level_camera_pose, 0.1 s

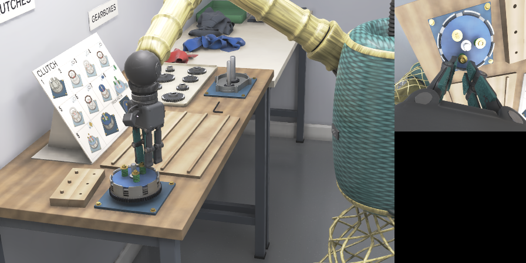R -146 698 1497, -1 100 0, -69 0 72, 23. Base. Camera 793, -1 39 92, 100 3 0
R463675624499600500431500572023 B500500500

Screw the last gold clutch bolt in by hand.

R461675621499600500431500572022
